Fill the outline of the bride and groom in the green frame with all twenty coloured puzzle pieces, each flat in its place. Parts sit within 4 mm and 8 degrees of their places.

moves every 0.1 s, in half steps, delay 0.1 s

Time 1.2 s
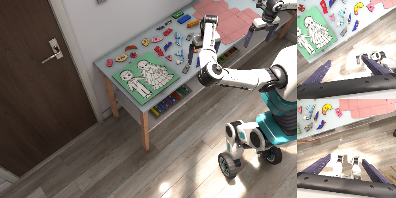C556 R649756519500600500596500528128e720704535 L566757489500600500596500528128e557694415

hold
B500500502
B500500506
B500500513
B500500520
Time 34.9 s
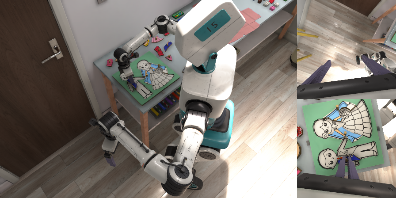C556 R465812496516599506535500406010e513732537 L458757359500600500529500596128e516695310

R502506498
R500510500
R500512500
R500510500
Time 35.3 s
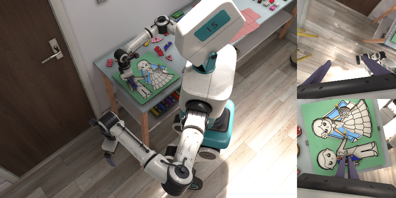C556 R466814496516598506535500406010e513733537 L458757359500600500529500596128e516695310

R500508500
R500506500
hold
hold
R500502500500500500517
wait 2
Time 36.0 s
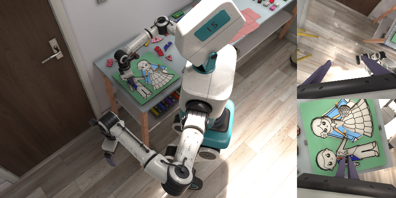C556 R466815496516599506535500406010e513734537 L458757359500600500529500596128e516695310

hold
hold
hold
R498496500
R498490500
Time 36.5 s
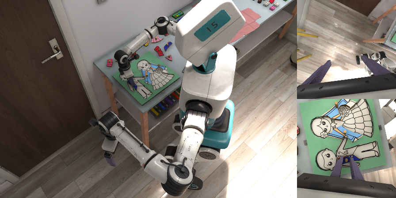C556 R466816496516599506535500406027e513734537 L458757359500600500529500596128e516695310

R500480500
R502470500
R500470510500496500500
R498480526500488500500
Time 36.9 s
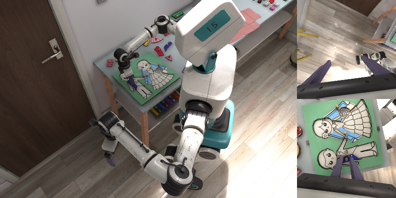C556 R466812496516599506535500406027e514732537 L458757359500600500529500596128e516695310

R495492552498476502500
R493500584498464504500
R492502610496454506500
R492500622496448506500
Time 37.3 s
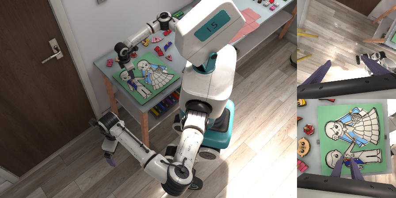C556 R465809508513599508551500414027e518730543 L458757359500600500529500596128e516695310

R490500626496446506500e549490547
R490502624494444506500e547490541
R490500624494444504500
R492500626494444504500
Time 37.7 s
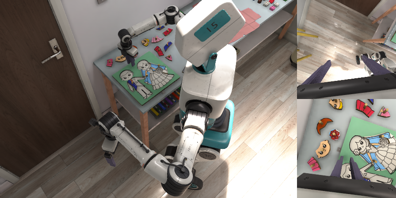C556 R462809538505600507583500445027e531729555 L458757359500600500529500596128e516695310

R492502626494444504500
R490502626494444502500
R490500616494446502500
R492502602496452502500
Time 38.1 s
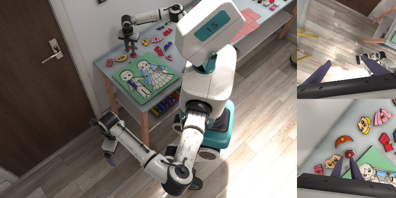C556 R461809565501600502598499483027e533730557 L458757359500600500529500596128e516695310

R493504576498466502500
R495508544500480500500
R496510516500490500500
R498508504
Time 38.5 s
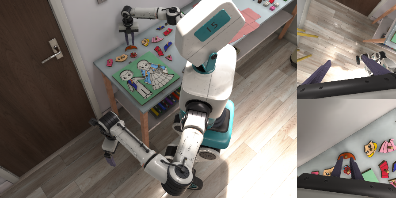C556 R460811579500600500600500504027e529733553 L458757359500600500529500596128e516695310

R498506502
hold
hold
hold
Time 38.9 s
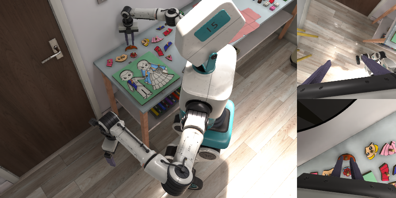C556 R460812580500600500600500505027e529733553 L458757359500600500529500596128e516695310

R500504498
R500510498
R500522500
R500528500
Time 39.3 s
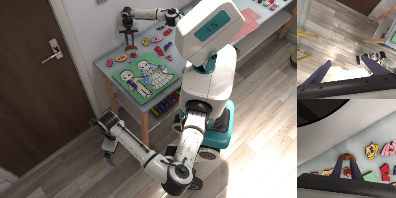C556 R459813580500600500600500505027e528734552 L458757359500600500529500596128e516695310

R500524500
R498514500500498500473
hold
R500502500
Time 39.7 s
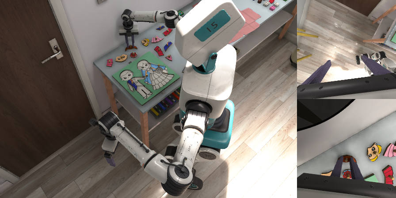C556 R459817580500600500600500506027e527736552 L458757359500600500529500596128e516695310

hold
hold
hold
hold
R500494500
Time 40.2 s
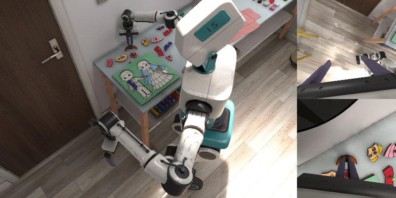C556 R459818580500600500600500506010e527736551 L458757359500600500529500596128e516695310

R500484500
R500464500
R500450498
R498454490
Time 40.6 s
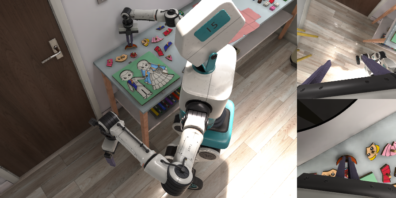C556 R459811580500600500600500506010e529733553 L458757359500600500529500596128e516695310

R496468478500496500500
R493484450500488500500
R487494422500482500500
R486500398500476500500
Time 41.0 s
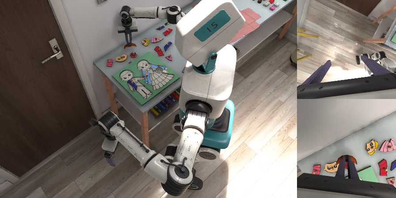C556 R458806569500600501599500514010e531730555 L458757359500600500529500596128e516695310

R484502384498474500500
R482502378498472500500e484492488
R482500378498472500500
R482500380500472500500
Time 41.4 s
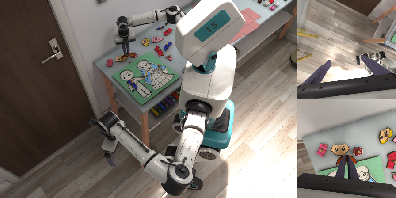C556 R454806543500600500594500534010e528729553 L458757359500600500529500596128e516695310

R482500384498474500500
R486502404498478498500
R489508428500484500500
R495520458500490500500
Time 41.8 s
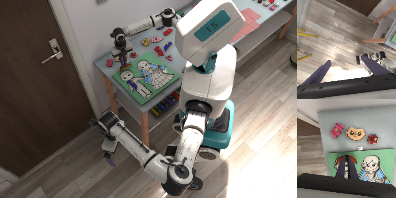C556 R451807524500600500588500548010e522729548 L458757359500600500529500596128e516695310

R498530482
R498526496
R500518500
hold
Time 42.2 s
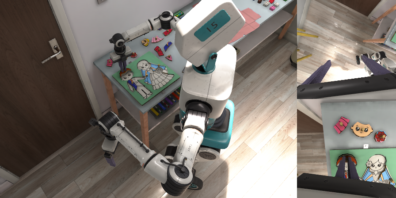C556 R450812520500600500586500551010e520731545 L458757359500600500529500596128e516695310

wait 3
R500500500
hold
hold
R500502500
R500504498
R500506498
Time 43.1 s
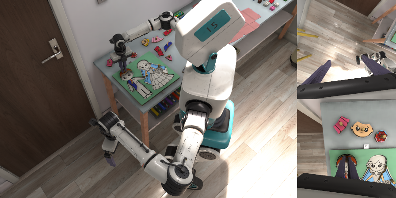C556 R450813520500600500586500551010e520732545 L458757359500600500529500596128e516695310

R500508500
R500510500
R500510500
R498508502
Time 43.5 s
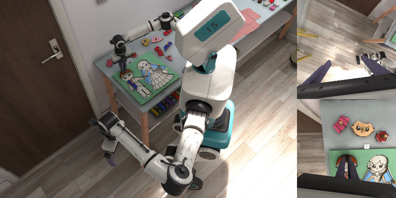C556 R450815519500600500586500551010e520733545 L458757359500600500529500596128e516695310

R498506502
R500504500
hold
hold
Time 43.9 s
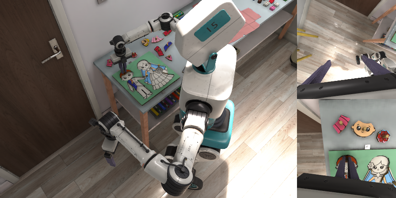C556 R450816520500600500586500551010e519733544 L458757359500600500529500596128e516695310

R500502500500500500517
hold
hold
hold
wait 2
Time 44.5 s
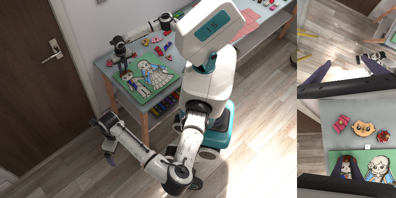C556 R450816520500600500586500550027e519734544 L458757359500600500529500596128e516695310

R500498500
R500494500
R500488502
R500476502
R500470502
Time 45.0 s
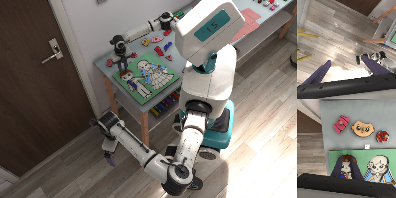C556 R450813520500600500586500551027e520732545 L458757359500600500529500596128e516695310

R498474510
R496484524
R491494552500502500500
R487500578
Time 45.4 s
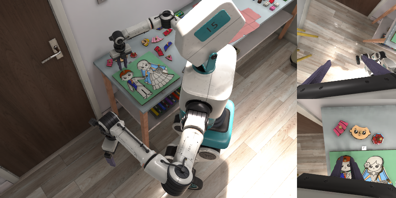C556 R449809526500600500587500550027e521731546 L458757359500600500529500596128e516695310

R482502598500502500500
R482500606500502500500
R484500594500502500500
R487500574
